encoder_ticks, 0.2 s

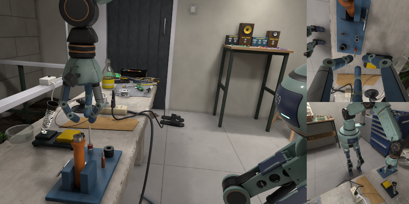R joints -14 55 74 -4 42 33, 562 150 121, 0 0 -100, 96 -29 1, 27, tips 0 -22 147, 18 10 146, -18 11 147. Torso joints 236. Base. Camera 307 618 336, 16 -94 -31, -98 -19 6
1888,2678,2884,2003,2522,2429,27,0,-22,147,18,10,146,-18,11,147,236,0,0,2048

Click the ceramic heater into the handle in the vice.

1890,2688,2891,2003,2507,2428,26,0,-22,147,18,10,147,-18,10,147,236,0,0,2048
